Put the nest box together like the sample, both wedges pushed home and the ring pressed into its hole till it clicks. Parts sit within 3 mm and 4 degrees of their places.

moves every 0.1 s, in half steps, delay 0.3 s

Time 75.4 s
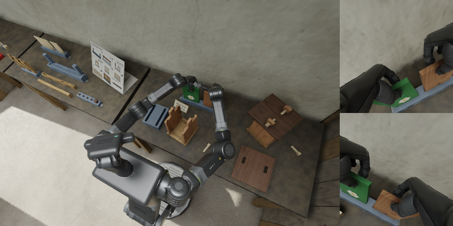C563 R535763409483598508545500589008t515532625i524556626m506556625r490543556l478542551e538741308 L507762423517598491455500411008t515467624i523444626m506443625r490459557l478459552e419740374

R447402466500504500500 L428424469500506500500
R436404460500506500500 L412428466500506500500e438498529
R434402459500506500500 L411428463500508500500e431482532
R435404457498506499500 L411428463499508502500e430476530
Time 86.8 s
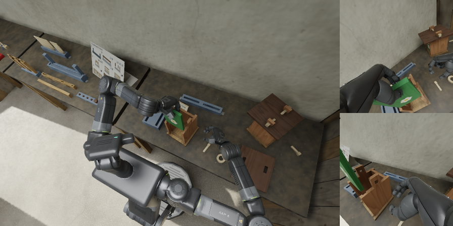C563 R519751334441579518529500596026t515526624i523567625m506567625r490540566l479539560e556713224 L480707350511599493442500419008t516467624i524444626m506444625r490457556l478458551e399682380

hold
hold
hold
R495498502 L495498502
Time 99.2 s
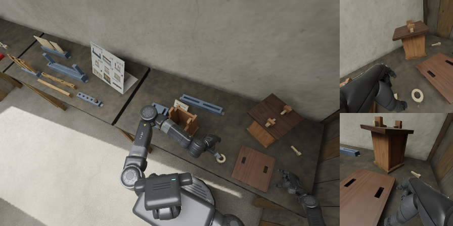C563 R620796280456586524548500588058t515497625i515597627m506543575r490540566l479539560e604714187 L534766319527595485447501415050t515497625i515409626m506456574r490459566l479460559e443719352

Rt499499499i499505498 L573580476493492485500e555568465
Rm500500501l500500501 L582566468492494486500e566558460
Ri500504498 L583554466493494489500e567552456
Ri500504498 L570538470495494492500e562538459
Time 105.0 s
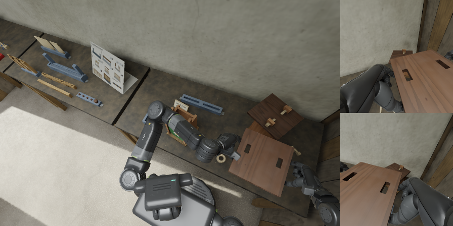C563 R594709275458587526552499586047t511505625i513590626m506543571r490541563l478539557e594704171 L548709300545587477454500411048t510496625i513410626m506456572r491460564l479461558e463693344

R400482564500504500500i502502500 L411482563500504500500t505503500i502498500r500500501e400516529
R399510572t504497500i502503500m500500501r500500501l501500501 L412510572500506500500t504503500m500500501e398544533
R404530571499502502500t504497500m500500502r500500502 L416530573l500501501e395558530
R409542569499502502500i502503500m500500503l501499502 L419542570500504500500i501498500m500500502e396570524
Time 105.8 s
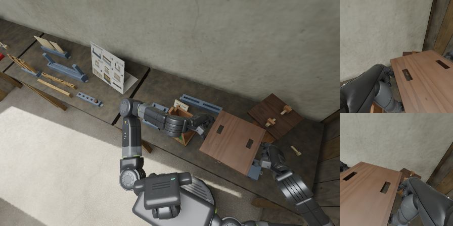C563 R563702294458587527555500583047t511505624i513590626m506543570r490541562l479540556e612712216 L519701322544586475450500413049t511497624i513409626m506456571r490459563l478461558e427692351

R409548569500502500500 L420548569r500500501
R409548569500502500500t504497500m500500501 L420548569502504501500
R411548570502504501500 L420548569502504501500
R413548568 L422548567502506501500
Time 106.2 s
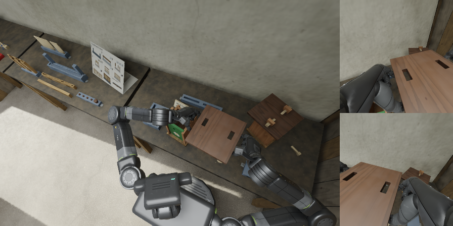C563 R547712308459587528557500582049t511504624i513591626m506543572r490541564l479539558e610714237 L504711336543586473448500415050t511497624i513408626m506456572r490459564l479461558e406706350

R413548568502504501500 L422548567
R413548568l500500501 L422548567
R413546568500504500500e435510591 L422548567501504498500
R413548568 L424548568
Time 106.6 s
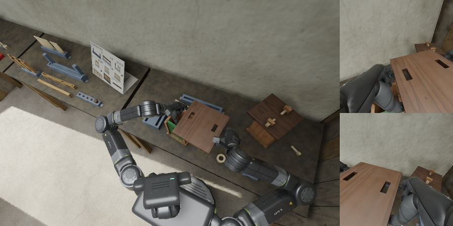C563 R531722321459587529559500581049t511503624i513592626m506543573r490541564l479539558e603716259 L488721351542587473446500416050t511498624i513408625m506456573r490459565l479461559e386715341

R414546566502504501500 L424548568502506501500
R416548567 L427546565
R427542559502502501500 L434540557502504501500
R442532547502502501500 L450530543
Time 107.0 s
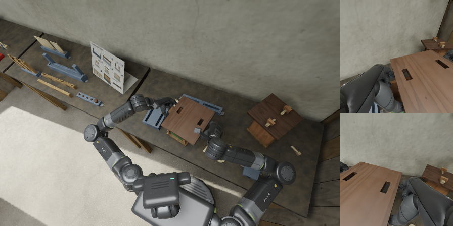C563 R517730333460587529560501580049t511503624i514592626m506543573r490541564l478539559e591719276 L475730363542586472445500417050t511498624i513408625m506456573r490459565l479461559e372718329

R462518529 L470518525
R481506512 L489506507
Re491492507 L501498496502502501500
hold
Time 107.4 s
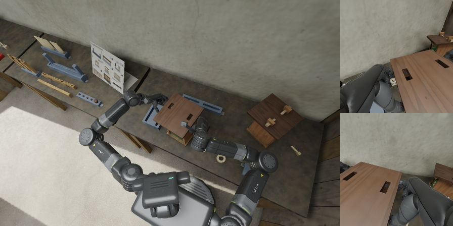C563 R502740346461587530562501579050t511503624i514592626m506543573r490541564l478539559e578723287 L460739377541586471443500418051t511498624i513408625m506456573r490459565l479461559e367718324

hold
hold
hold
R499506496501500498500 L506508489501502498500
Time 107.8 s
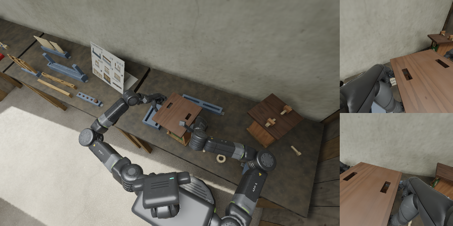C563 R501740347461587531562500578050t511503624i514592626m506543573r490541564l478539559e576723288 L459740378541587471443500418051t511498624i513408625m506456573r490459565l479461559e366718323

R501518492501502496500 L509520488501504496500
R500524489 L509528486
R499522491503502499500 L509524488
R500520494 L508522490501502498500
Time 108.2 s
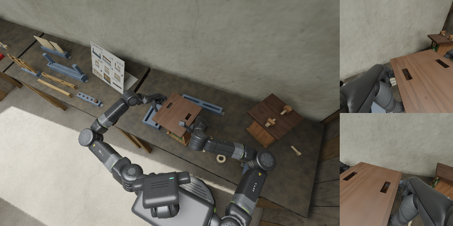C563 R501742346461587531562500578050t511503624i514592626m506543573r490541564l478539559e576723288 L459742378541586471443500418051t511498624i513408625m506456573r490459565l479461559e366718323

R499520497 L508520490
R498518499 L505518491
R498518499 L505516491
L505508491
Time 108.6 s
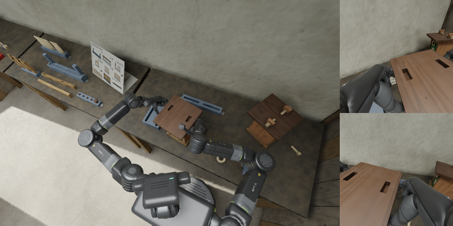C563 R501747345463587532563498578050t511503624i514592626m506543573r490541564l478539559e576726288 L460747377542586471442502419051t511498624i513408625m506456573r490459565l479461559e365718322

hold
hold
R499514497 L505514491
R499534497 L505532491
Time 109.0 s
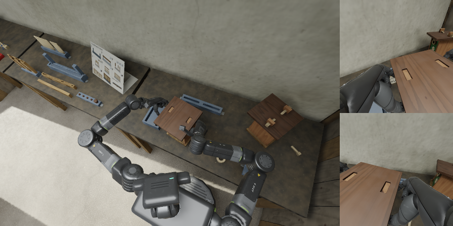C563 R501750345463587532563498578050t511502624i514592626m506543573r490541564l478539559e577728287 L460750377543586471442502419051t511498624i513408625m506456573r490459565l479461559e365719321

R498544499e498522495 L505544493
R498538499e497516497 L505538493
R498528499 L507530494
R501522498 L505520493
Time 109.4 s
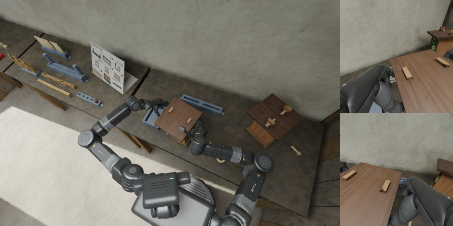C563 R501753345463587532563498578050t511502624i514592626m506543573r490541564l478539559e577730286 L460754377542586471442502419051t511498624i513408625m506456573r490459565l479461559e365719321

R510508491 L496506501
R521500482 L484500509
R528498476 L475498516
R530500477t501498500i500501500m500500502r500500502l500500501 L472498518t501502500i500498500m500500502r500501501l500500501
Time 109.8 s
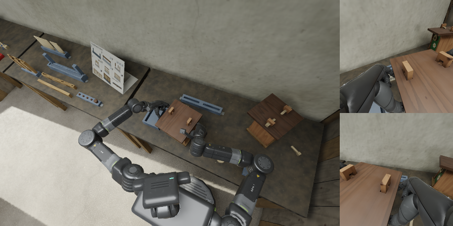C563 R501761345463587532563498578051t511502624i514592626m506543573r490541564l478539559e577733285 L460761377543586471442502419051t512498624i514407625m506456573r490459565l479461559e365720321

R521500484 L483496511
R509498493 Lt500501500i500499500m500500501
hold
hold
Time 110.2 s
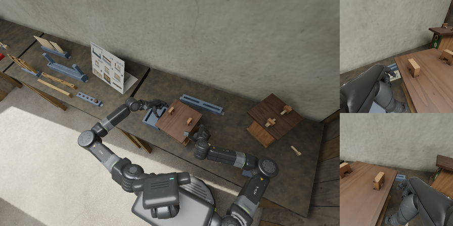C563 R506761341463587532563498578053t515500624i515594626m506543574r490541565l478539559e581734282 L455761380543586471441502419054t515500624i515406626m506456574r490460565l479461559e364720320

hold
L501498496
hold
hold
hold
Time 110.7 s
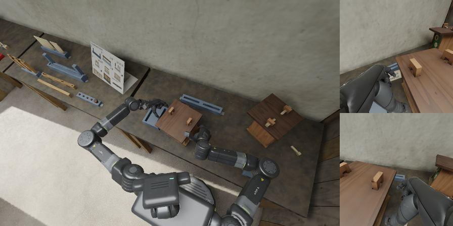C563 R506761341463587532563498578054t515499624i515594626m506543574r490541566l478539560e582734281 L455761381543586471441502419055t515501624i515406626m506456574r490460566l479461560e364720320

R504500495 L502498494
L504498495
hold
R501498496
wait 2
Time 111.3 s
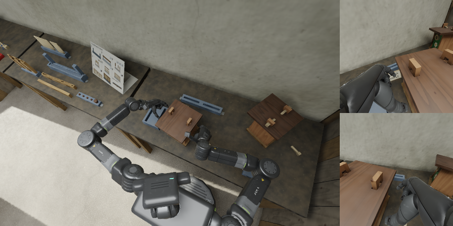C563 R507761341463587532563498578054t515499624i515594626m506543574r490541566l478539560e583735280 L455761380542586471441502419055t515501624i515406626m506456574r490460566l479461560e364720320

R515478488t500504500i500497500e508482496 L492474505
R532460478t500510500i500492500e524470486 L486450510
R563466468499504497500t500512500i500490500 L504422501501494504500
R587492461497506497500t500511500i500490500 L532408482499490508500e511490517
R604518461495508496500t500511500i500490500 L559402468500486513500e524490532
R609530463494508498500t500499500i500501500 L569408462498484516500
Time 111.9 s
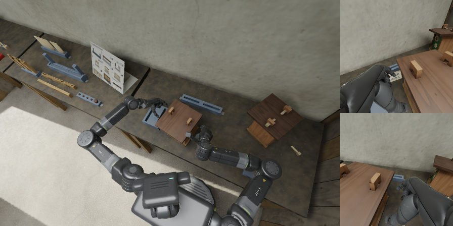C563 R509757339463587532563498578049t515503624i515591626m506543574r490541566l478539560e585732279 L453757382542586471441502419055t515501624i515406626m506456574r490460566l479461560e364719320

R611536464495510496500t500506499i500494499m500500499r500500499l501500499 L573422458497478520500
R609536465495510496500t500499500i500497500m500501500r500499500l501500500e552498398 L568436461496472524500
R606536466495510496500t500503500 L555456465495468526500
R607536465493510495500t500504500i500495500 L546470468497468526500
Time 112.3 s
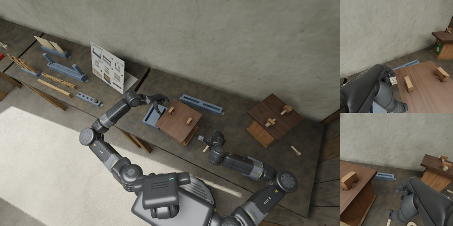C563 R528759332466589532567499574031t515515625i515580626m506543574r490541566l478539560e597731264 L462740377538589474448497414055t515501624i515406626m506456574r490460566l479461560e368718326

R607536463495510496500t501515498i501485497m500500497r500500498l500500498 L538484471497468526500
R607536463495510496500t500501500i500497499m500499500r499500500l499500500 L533488474497470525500
R609536463495508496500t500498500i500503500l500500501e517482402 L525494479496474522500
R607536465495508496500i499508501m500500502r500500501l500500501e511476410 L516496485496482516500
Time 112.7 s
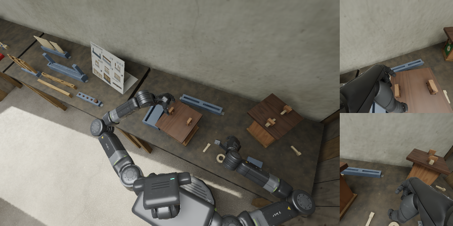C563 R549767326471591530572500570029t515517624i515576626m506544574r490540566l479539560e606731244 L473731371528594478468488406055t515501624i515406626m506456574r490460566l479461560e382716338

R607536465495510496500 L509498493499490508500
R605536464495510496500
R607536465495510496500
R606534466495510496500
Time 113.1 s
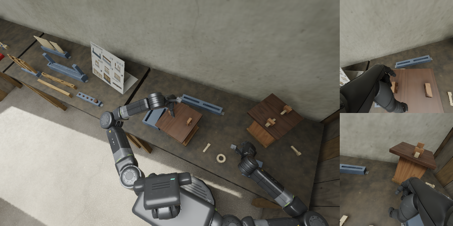C563 R570774319475592529576500566024t515519624i515574625m506543574r490540566l479539560e610728224 L478729367518596480487482402055t515501624i515406626m506456574r490460566l479461560e394712345

R608534472495510496500
R609532476493510495500
R613532482493510495500
R611530487495510496500
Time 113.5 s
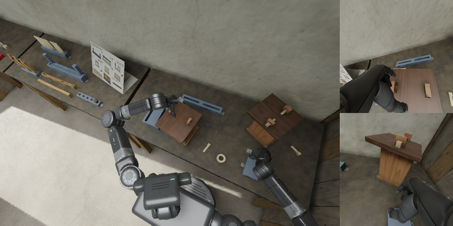C563 R592782312479594527580501560026t515519624i515575625m506544574r490540566l479539560e610725211 L478729367517597481489482402055t515501624i515406626m506456574r490460566l479461560e396712346

R613528493495510496500
R613526499495508496500e503502516
R613524505495508496500e504506529
R615522510496508494500e505506538
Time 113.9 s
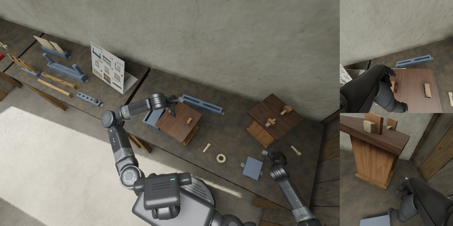C563 R614788309482595524584501555026t515519624i515575625m506544574r490540566l479539560e610723206 L478729367517597481489482402055t515501624i515406626m506456574r490460566l479461560e395712346

R614518514496510494500e503514544
R615516519496510494500e502518554
R611516522497510497500e499522566
R607516522497508497500e497520573
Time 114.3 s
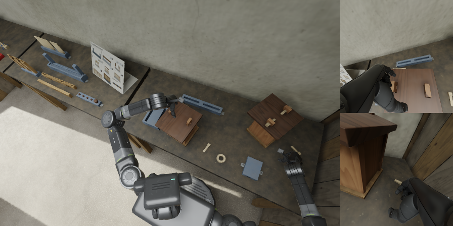C563 R636794309486597522586501550026t515519624i515575625m506544574r490540566l479539560e610724211 L478730367517597481489482402055t515501624i515406626m506456574r490460566l479461560e395712346

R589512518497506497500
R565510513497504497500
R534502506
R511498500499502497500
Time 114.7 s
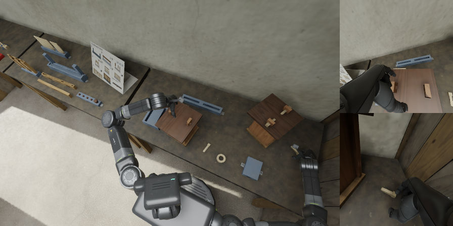C563 R659798313489597520589501545026t515519624i515575625m506544574r490540566l479539560e610728223 L479729367517597481489482402055t515501624i515406626m506456574r490460566l479461560e396712346

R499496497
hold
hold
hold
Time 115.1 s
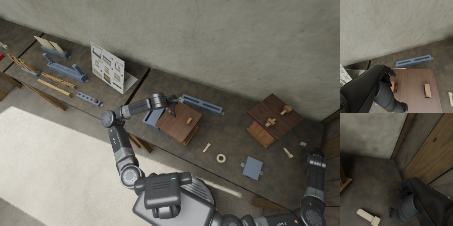C563 R668799315490598519590501544026t515519624i515575625m506544574r490540566l479539560e609730231 L479730367517597481489482402055t515501624i515406626m506456574r490460566l479461560e396712346

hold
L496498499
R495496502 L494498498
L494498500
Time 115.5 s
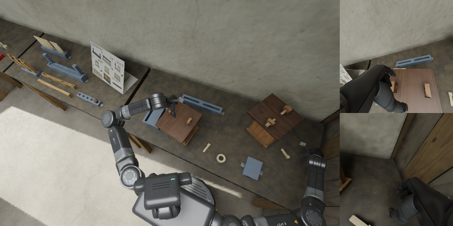C563 R668799315491598519590500543026t515519624i515575625m506544574r490540566l479539560e609730231 L479729367517597481489482402055t515501624i515406626m506456574r490460566l479461560e396712346

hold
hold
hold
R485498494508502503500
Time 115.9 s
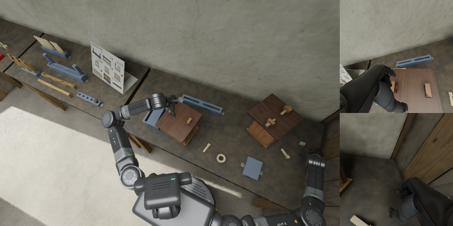C563 R668799315491598519590500543026t515519624i515575625m506544574r490540566l479539560e609730231 L478729367517597481488482402055t515501624i515406626m506456574r490460566l479461560e395712346

R471498487515506506500
R454500479523508508500
R443500475528510510500 L497498497
R437502475531510514500
R439502475531510514500
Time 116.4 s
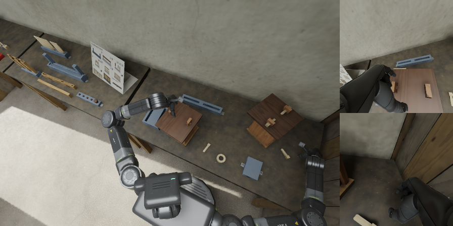C563 R665799314489597523591500542026t515519624i515575625m506544574r490540566l479539560e610730227 L478730367517597481489482402055t515501624i515406626m506456574r490460566l479461560e395712346

R449502481526508512500
R462500486518506509500
R477498494511504506500
hold
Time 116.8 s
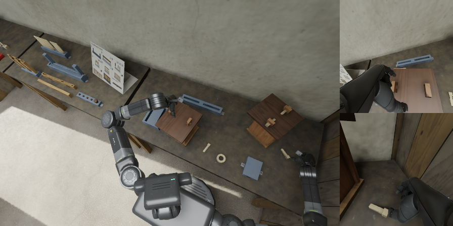C563 R654800311485589542593499535026t515519624i515575625m506544574r490540566l479539560e610729214 L478729367517597481489482402055t515501624i515406626m506456574r490460566l479461560e395712346

hold
hold
hold
R497512501499500497500t500503500i500498500
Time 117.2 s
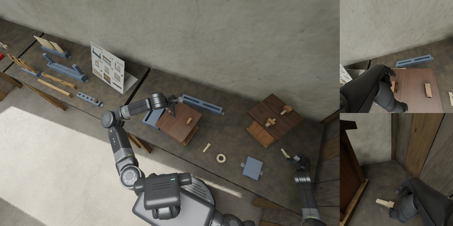C563 R649800309482585550595500532026t515519624i515575625m506544574r490540566l479539560e609729209 L478730367517597481489482402055t515501624i515406626m506456574r490460566l479461560e395712346

R494526504t500505500i500496500
R493536506
R493534508t500504500i500496500
R495532507t500503500i500496500
